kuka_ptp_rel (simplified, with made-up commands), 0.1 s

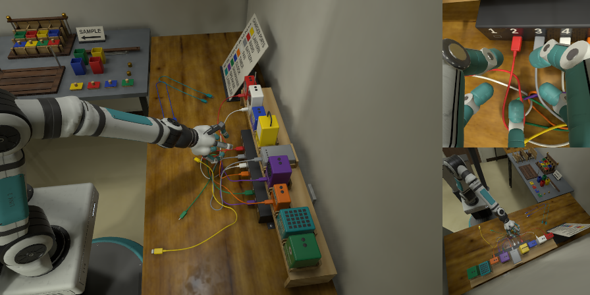R joints -31 12 121 87 -4 84, 599 304 103, 66 32 -68, -51 -49 -71, 52, tips 0 -34 146, 33 -11 146, 20 27 146, -20 28 146, -32 -11 147. Torso joints 470. Base. Camera 511 -348 906, 8 62 -78, 99 -12 1

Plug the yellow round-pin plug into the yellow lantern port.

PTP_REL {A1 1.61, A2 -0.78, A3 0.70, A4 2.68, A5 4.53, A6 -9.39}
GRIP(51.9)
